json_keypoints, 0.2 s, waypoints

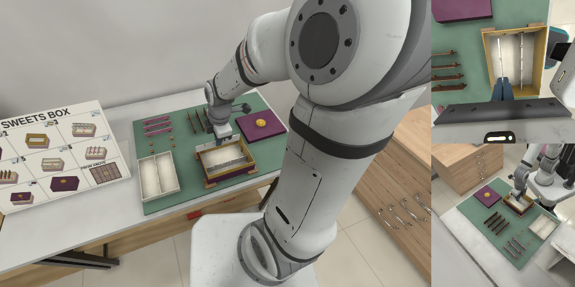R 400 124 117, 1 1 -100, -95 -31 -1, 1. Camera -3 147 651, 59 -2 -80, -3 -100 0
{"arm": {"points": [398.5, 122.6, 236.7, 409.6, 127.3, 116.9, 389.5, 120.8, 116.6]}}

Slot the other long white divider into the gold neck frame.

{"arm": {"points": [394.8, 106.3, 236.2, 404.4, 110.4, 116.2, 384.4, 104.0, 116.2]}}
